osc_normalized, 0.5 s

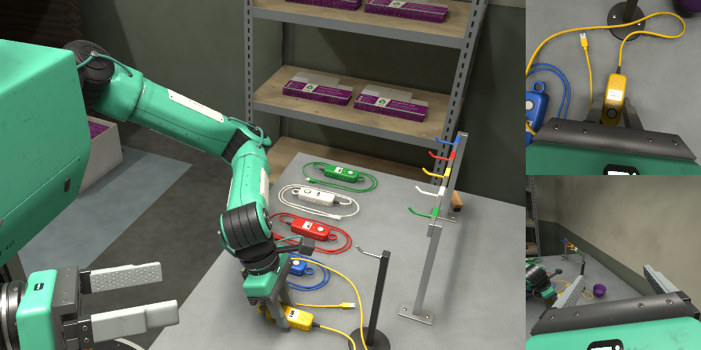R 533 -243 409, 78 62 -7, 58 -69 43, 110. L 569 99 18, 39 0 -92, -1 -100 0, 34. Camera 758 -552 805, -28 77 -57, 94 35 1

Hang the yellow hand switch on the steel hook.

[0.000, 0.000, 0.000, 0.000, 0.000, 0.000, -1.00, -0.001, 0.004, 0.286, 0.108, -0.012, -0.253, 1.00]
